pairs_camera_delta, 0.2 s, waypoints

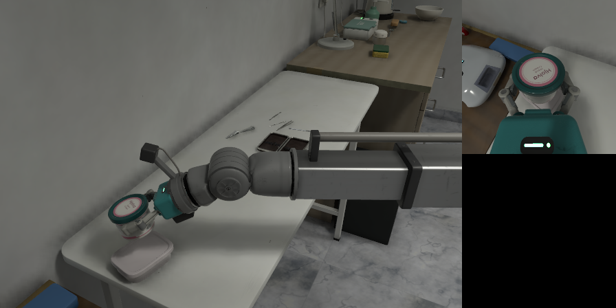R -175 108 691, -88 39 27, 3 -52 85, 60. Camera 563, -1 -86 -52

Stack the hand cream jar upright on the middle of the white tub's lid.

position x=+1 y=+14 z=+9 rotation rx=+0.0 ry=+0.1 rz=-0.1 grip=-2
